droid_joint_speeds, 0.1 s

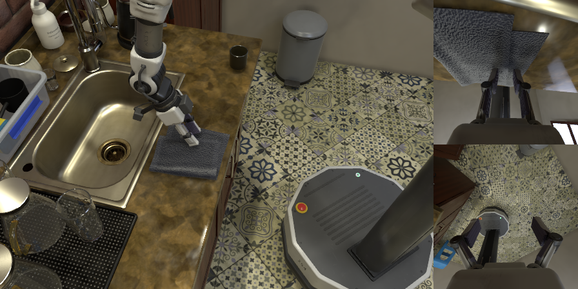R joints 114 0 67 0 -47 0, 680 -247 1053, 0 0 -100, 0 -100 0, 96. L joints 95 54 81 -6 -36 6, 311 543 825, -25 -34 -91, 81 -59 0, 30. Torso joints 825. Camera -226 796 1569, 51 -31 -80, -51 -86 1

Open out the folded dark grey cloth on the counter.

[-0.02, 0.00, -0.04, 0.00, -0.02, 0.00, 0.00, -0.02, -0.33, 0.04, 0.27, 0.05, 0.07, 0.69, -0.001]
